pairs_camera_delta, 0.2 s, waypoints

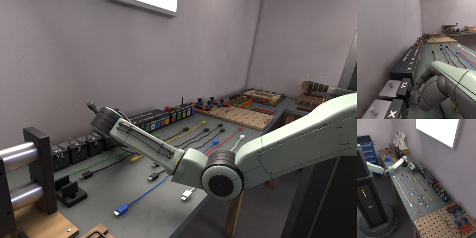R -252 92 841, -55 53 65, 67 -19 72, 2, tips 19 42 148, 21 72 150, 8 54 76, -14 52 67. Base. Camera 425, 9 -94 -33

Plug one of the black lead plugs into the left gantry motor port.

position x=-9 y=+1 z=+5 rotation rx=+0.0 ry=-0.3 rz=+0.1 grip=-2 thumb thumb_x=+5 thumb_y=+31 thumb_z=-13 index index_x=+7 index_y=-34 index_z=-16 middle middle_x=+0 middle_y=+0 middle_z=+0 ring ring_x=+0 ring_y=+0 ring_z=+0 | base forward=+0 left=+0 turn_left=-0.1
